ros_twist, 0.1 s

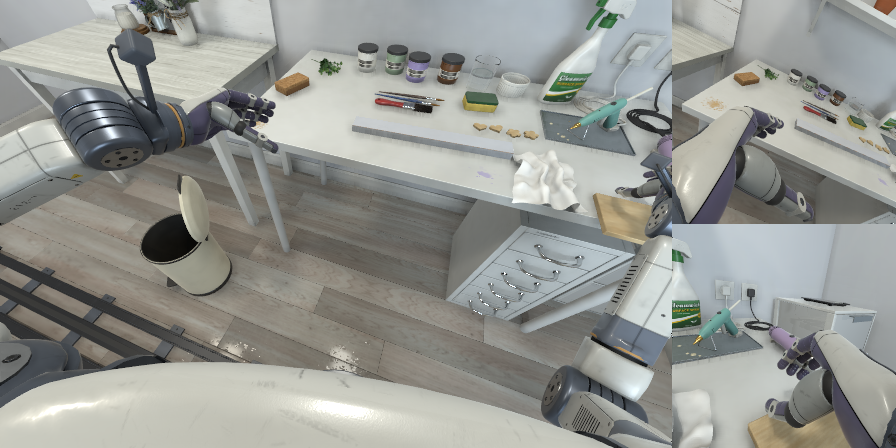R 604 -575 819, 70 -9 -71, 37 -80 47, 40, tips 15 19 125, 21 74 126, 4 74 125, -13 75 122, -28 77 110. L 504 185 950, 30 -82 -49, -94 -33 -3, 96, tips 15 12 123, 21 -106 124, 4 -106 125, -13 -107 122, -28 -104 102. Base. Camera 123 11 1205, 58 9 -81, 15 -99 0

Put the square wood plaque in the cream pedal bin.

right_twist: {linear: {x: -0.189, y: 0.010, z: 0.029}, angular: {x: -0.81, y: -0.48, z: 0.13}}
right_gripper: {position: 0.040}
right_thumb: {thumb_x: 0.000, thumb_y: 0.000, thumb_z: 0.000}
right_index: {index_x: 0.000, index_y: 0.000, index_z: 0.000}
right_middle: {middle_x: 0.000, middle_y: 0.000, middle_z: 0.000}
right_ring: {ring_x: 0.000, ring_y: 0.000, ring_z: 0.000}
right_little: {little_x: 0.000, little_y: 0.000, little_z: 0.000}
left_twist: {linear: {x: 0.000, y: 0.000, z: 0.000}, angular: {x: 0.00, y: 0.00, z: 0.00}}
left_gripper: {position: 0.096}
left_thumb: {thumb_x: 0.000, thumb_y: 0.000, thumb_z: 0.000}
left_index: {index_x: 0.000, index_y: 0.000, index_z: 0.000}
left_middle: {middle_x: 0.000, middle_y: 0.000, middle_z: 0.000}
left_ring: {ring_x: 0.000, ring_y: 0.000, ring_z: 0.000}
left_little: {little_x: 0.000, little_y: 0.000, little_z: 0.000}
cmd_vel: {linear: {x: 0.000, y: 0.000}, angular: {z: 0.00}}
